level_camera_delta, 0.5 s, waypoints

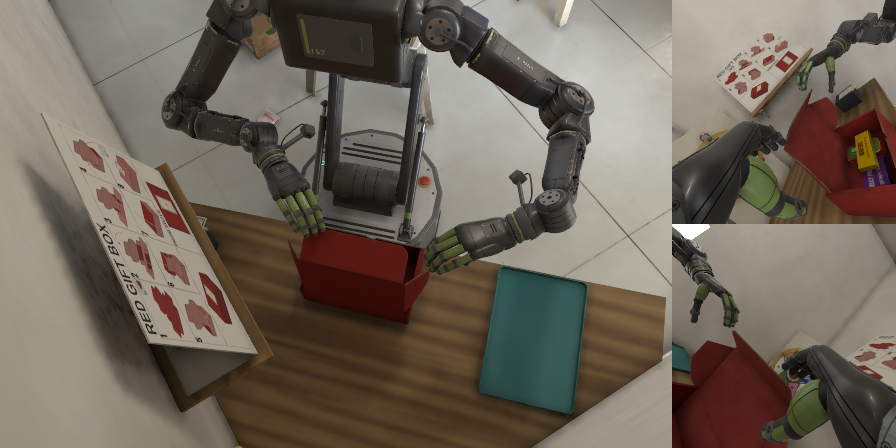R -166 1222 546, 30 61 -73, 38 -78 -50, 80, tips 15 -1 125, 21 94 126, 4 94 125, -12 95 121, -28 95 106. L 108 1235 464, -53 80 -28, 81 57 10, 80, tips 15 1 125, 21 -94 125, 4 -94 125, -12 -95 122, -28 -95 107. Base. Camera 2315, -9 91 40, 100 9 0

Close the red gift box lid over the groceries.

R450502480502478512499t500500500i500500500m500500500r500500500 L444500468489496519499t500500500i500500500m500500500r500500500l500500500 B500500500
